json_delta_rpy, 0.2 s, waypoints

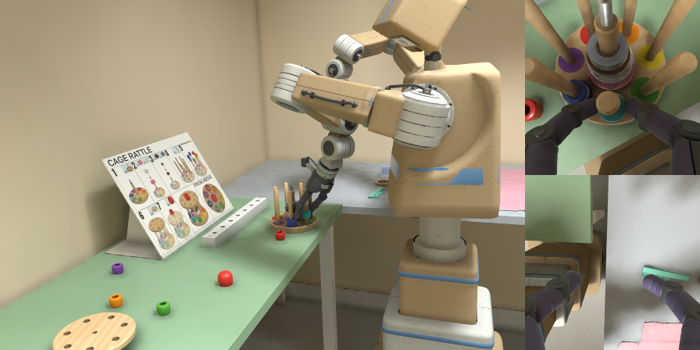R 331 -331 201, 0 0 -100, 0 -100 0, 60, tips 0 -39 146, 0 38 147. L 365 -32 54, 48 -23 -85, -43 -90 0, 22, tips 0 20 145, 0 -19 146. Base. Camera -51 1206 495, 39 -89 -24, -92 -39 -7

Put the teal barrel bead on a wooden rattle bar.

{"right": {"position": {"x": 0.0, "y": 0.2, "z": 0.0}, "rotation": {"roll": -0.1, "pitch": 0.0, "yaw": 0.0}, "thumb": {"thumb_x": 0.0, "thumb_y": 0.2, "thumb_z": 0.0}, "index": {"index_x": 0.0, "index_y": 0.4, "index_z": 0.0}}, "left": {"position": {"x": 0.6, "y": 0.3, "z": -15.4}, "rotation": {"roll": -0.1, "pitch": -0.1, "yaw": 0.0}, "grip": 0.06, "thumb": {"thumb_x": 0.0, "thumb_y": -4.0, "thumb_z": -1.0}, "index": {"index_x": 0.0, "index_y": 6.0, "index_z": -2.0}}, "base": {"forward": -0.1, "left": -0.2, "turn_left": 0.0}}
